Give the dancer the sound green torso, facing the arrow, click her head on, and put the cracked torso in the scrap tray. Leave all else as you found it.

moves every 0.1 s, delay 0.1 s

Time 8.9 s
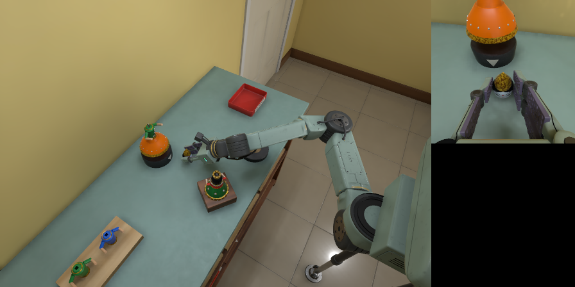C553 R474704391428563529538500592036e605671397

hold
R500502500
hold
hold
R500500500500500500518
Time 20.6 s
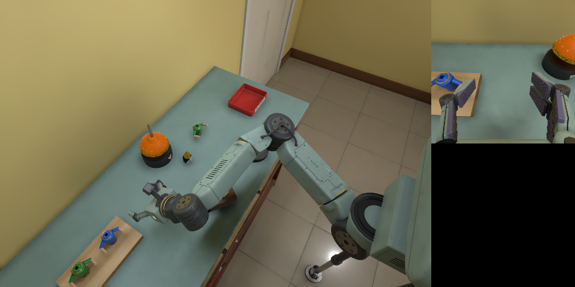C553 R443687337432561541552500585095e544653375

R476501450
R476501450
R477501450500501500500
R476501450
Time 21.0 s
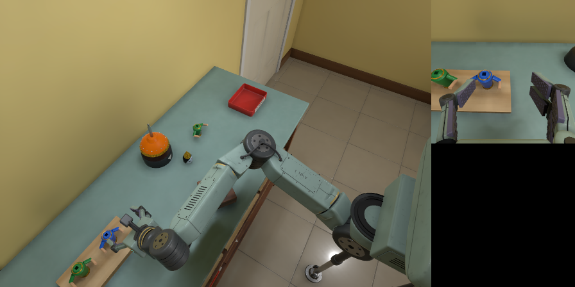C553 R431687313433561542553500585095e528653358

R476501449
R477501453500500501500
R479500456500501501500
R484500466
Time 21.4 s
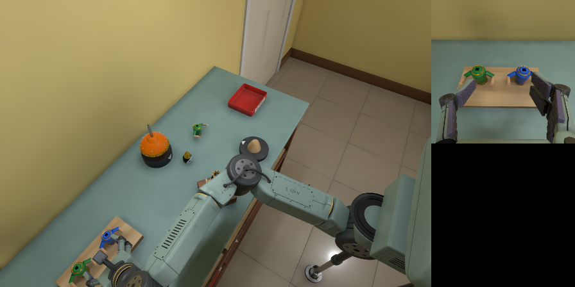C553 R421688292434561544555500584095e517654336

R489500476
R494500489
hold
hold
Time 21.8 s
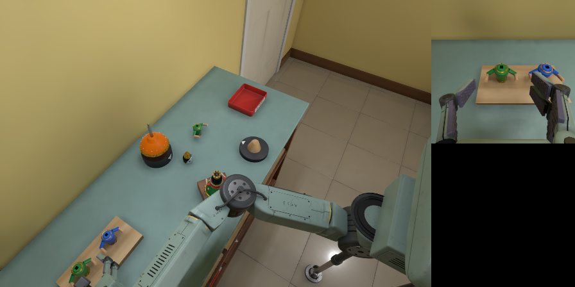C553 R416688281434561544555500583095e513655324

hold
R493506504
R486512508500499500500
R481518511
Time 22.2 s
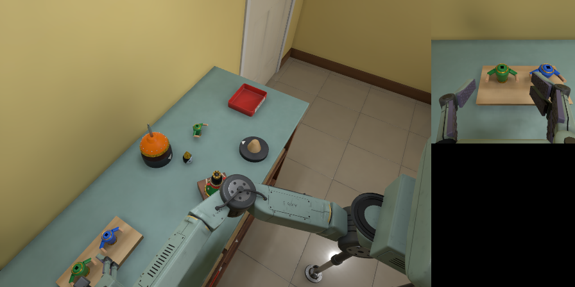C553 R416688281433560544555500583095e513656324

R480519512
R482516511
R484514509
R487511508
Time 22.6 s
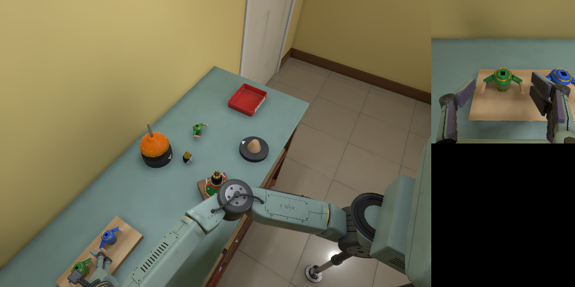C553 R407696286434561544555500584095e512661323

R490509506
R495505503
hold
hold
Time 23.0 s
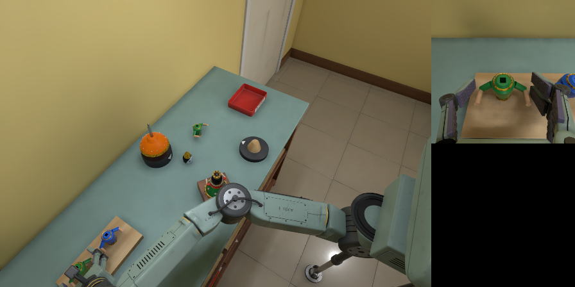C553 R403700289433561544555500584095e511663322

hold
hold
R500500500500500500475
hold
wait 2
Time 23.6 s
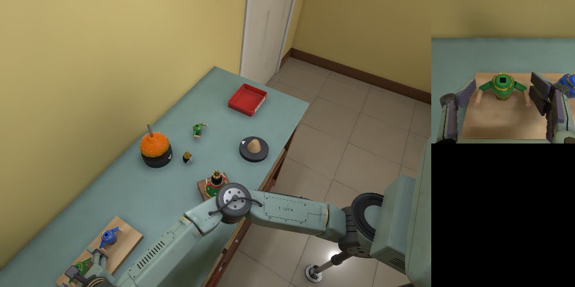C553 R403700289433560544555500584092e511663322

hold
hold
hold
hold
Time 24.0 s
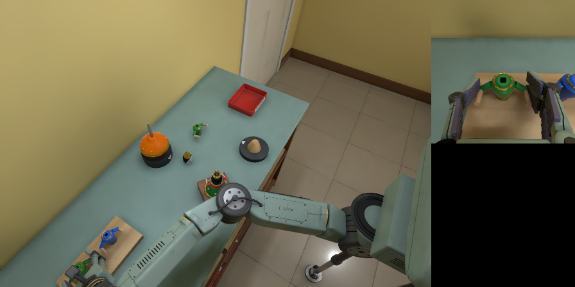C553 R403700289433560544555500584081e511663322

hold
hold
R500488500
R501476502
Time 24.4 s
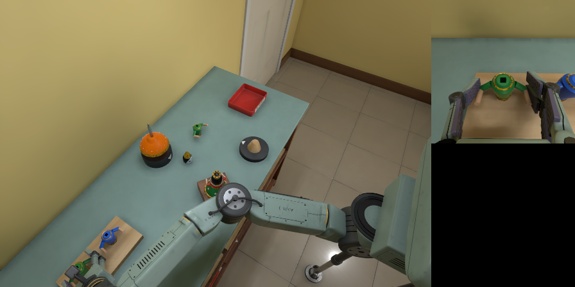C553 R403700289433560543555500584080e511663322

R505466508500499500500
R509463517
R514464527500498500500
R519467535500497500500
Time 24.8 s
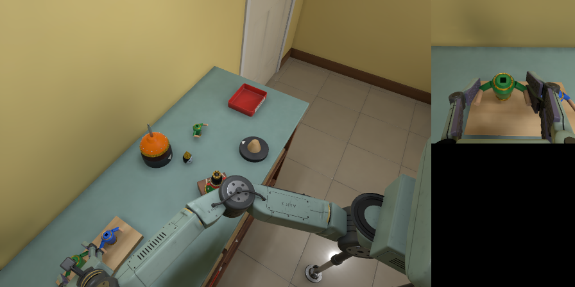C553 R405687292433560543554500584080e513657326

R524474542500497500500
R526480546500498500500
R526485546500498499500
R526486546500498499500
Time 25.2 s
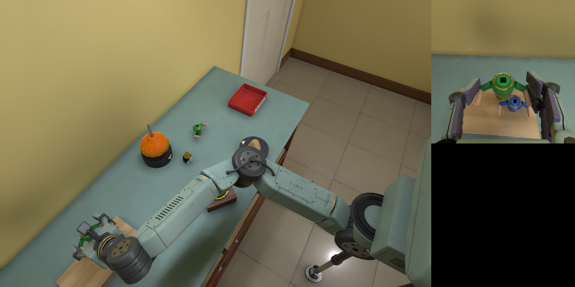C553 R413676306430560540550500587080e522650346

R527485547500498499500
R527485547500498500500
R527486546499498500500
R527485547500497500500
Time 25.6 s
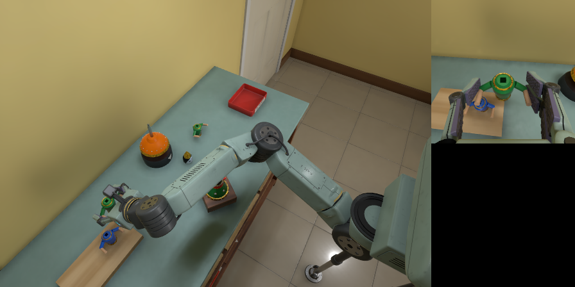C553 R426669328429560537547500588080e536647364

R527485546500497499500
R527486547500498499500
R526486546500498500500
R527485547500498500500
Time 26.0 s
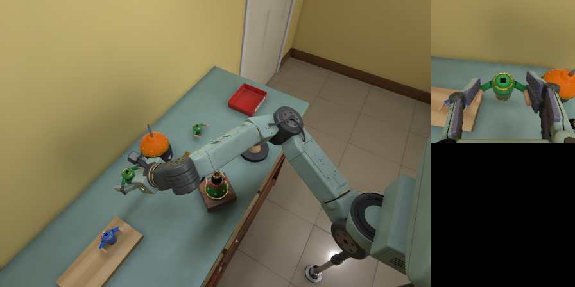C553 R438663347428560534543500590080e553646379

R527485546500497500500
R527485546
R525486544500498500500
R524487541500498500500
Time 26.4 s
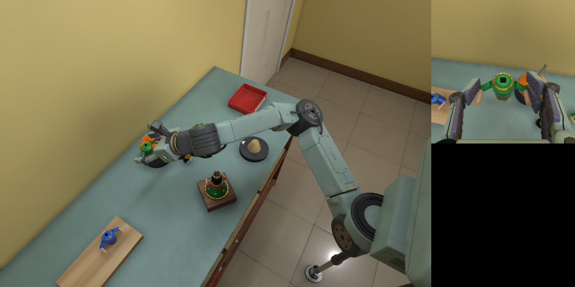C553 R450656367426560532540500592080e571648388

R519490533500498500500
R512493522
R506497511
hold
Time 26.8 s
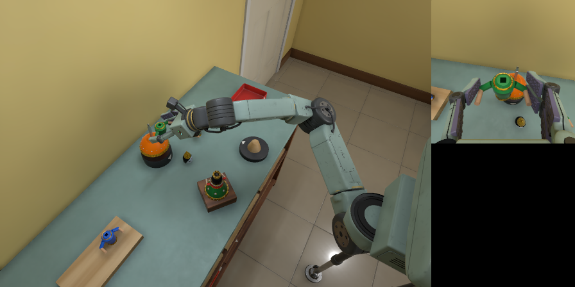C553 R458652380425560530537500593080e582651392

hold
hold
hold
R492500508
R484500516
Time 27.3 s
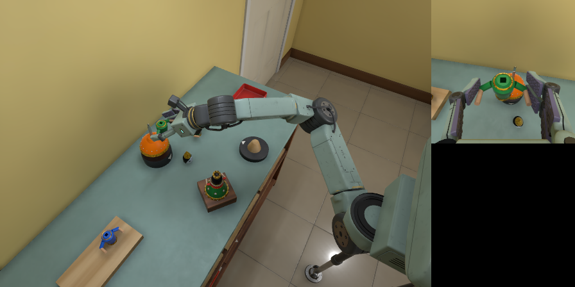C553 R459652382425560530537500593080e582651392

R477501521
R475501523
R475501524500500500500
R477501522
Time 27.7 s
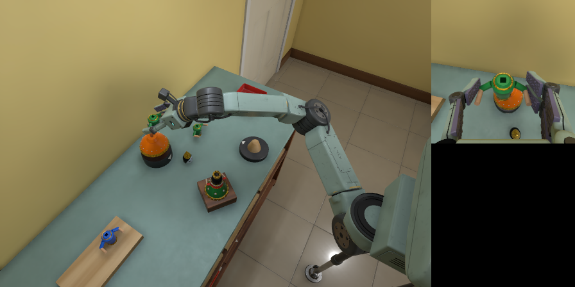C553 R450652390426560529537500593080e576651391

R483505516
R490508510
R496509505500500501500
R499511502
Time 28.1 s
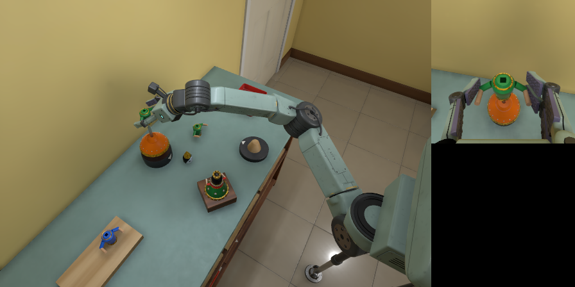C553 R442654397426560529537500593080e570653389

R500513500
R500515500
R500521500
R500525500
